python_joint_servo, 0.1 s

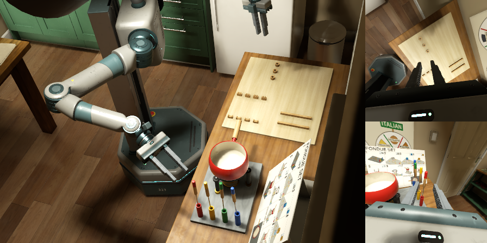R joints 79 137 -90 122 23 -28 76, 272 -846 233, 69 -65 -31, -69 -73 0, 48. L joints 116 8 -95 83 -71 82 125, 615 -90 270, 15 -13 -98, 75 -63 20, 30. Torso joints 622. Base. Camera 519 -1809 1588, -14 66 -74, 99 6 -13
right.servo_j([1.383, 2.399, -1.562, 2.126, 0.407, -0.487, 1.335])
right.gripper.move(0.048)
left.servo_j([2.025, 0.131, -1.665, 1.452, -1.233, 1.427, 2.179])
left.gripper.move(0.030)
torso.move(0.622)
base.move(0.000, 0.000, 0.000)

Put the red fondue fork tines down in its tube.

right.servo_j([1.306, 2.508, -1.489, 2.198, 0.476, -0.445, 1.331])
left.servo_j([2.024, 0.129, -1.666, 1.450, -1.234, 1.427, 2.178])
